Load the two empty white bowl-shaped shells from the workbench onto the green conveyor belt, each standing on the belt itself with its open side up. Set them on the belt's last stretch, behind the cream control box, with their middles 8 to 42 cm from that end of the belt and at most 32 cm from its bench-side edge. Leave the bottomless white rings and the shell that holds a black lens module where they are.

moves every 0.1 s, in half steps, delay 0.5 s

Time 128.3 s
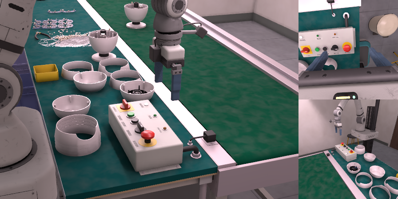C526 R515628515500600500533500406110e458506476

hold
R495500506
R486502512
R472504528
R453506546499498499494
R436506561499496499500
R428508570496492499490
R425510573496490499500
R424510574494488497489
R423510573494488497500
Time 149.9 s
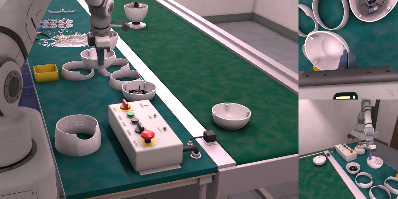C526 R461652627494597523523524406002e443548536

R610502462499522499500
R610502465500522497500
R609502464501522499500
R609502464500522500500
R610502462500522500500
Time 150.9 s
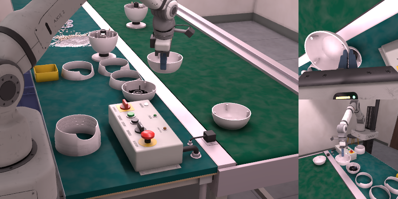C526 R519649609503597523485524404002e470550526

R566574479500506500500
R542576487
R520566493
R506546497
R500530500
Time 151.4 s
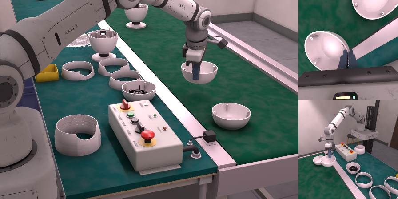C526 R546656601507597523470524408002e484562522

R500512500
hold
R500498500
hold
hold
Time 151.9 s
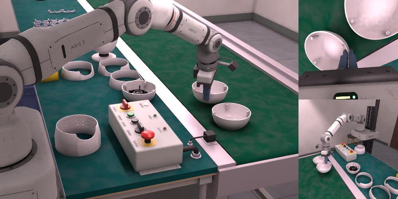C526 R554673598507597523468524408002e490579523

R500506500
R500514500
R500518500
R500516500
R499512499
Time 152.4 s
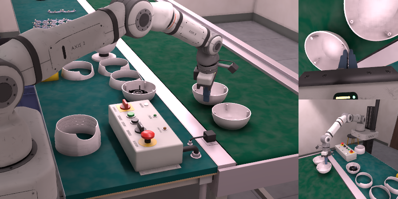C526 R554674598507597523468524408002e491580523

R499508499
hold
R499502501
hold
hold
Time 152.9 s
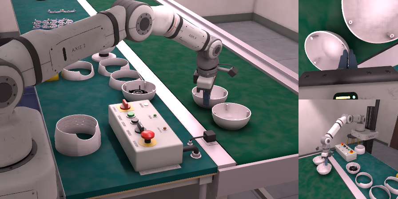C526 R554677598507597523468524408002e491583523

R500500500
hold
hold
hold
R500500500500500500524
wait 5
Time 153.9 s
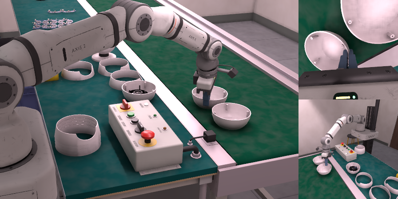C526 R554678598507597523468524408002e491583523

R499496499
R497488497
R497472494
R495450487
R492428482500500500540
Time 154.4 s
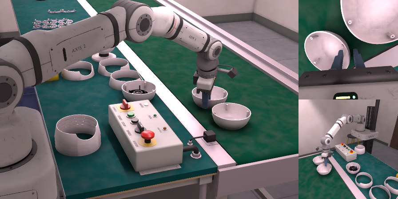C526 R554678598507597523468524408026e491584523

R488414475500500500540
R482410473500500500540
R476414467500500500540
R473424467500500500540
R475440471499500501540
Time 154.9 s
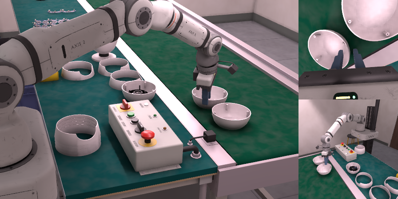C526 R554673597507597523468524408026e490577522

R479456478499500501540
R487474485500500500538
R492484490500500500500
R496494496
R499498499
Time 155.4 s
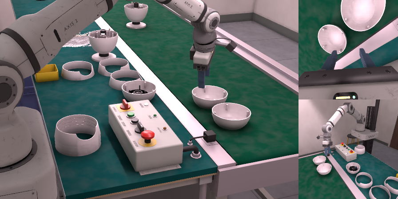C526 R549651589508597523468525408063e485553516

hold
hold
hold
hold
hold
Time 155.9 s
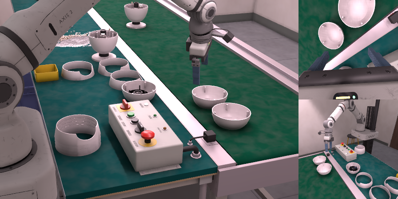C526 R546644586508597523468524408108e483545513

hold
hold
hold
hold
hold
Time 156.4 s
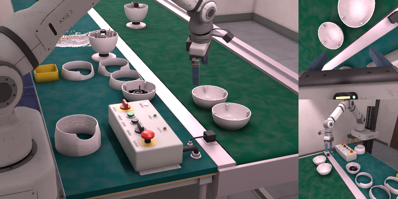C526 R546644586508597523468524408110e483545513

hold
hold
hold
hold
hold
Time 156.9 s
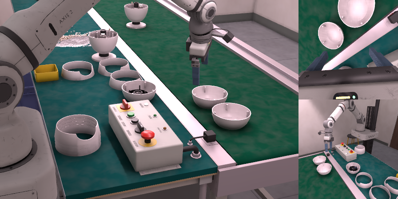C526 R546644586508597523468524408110e483545513

done
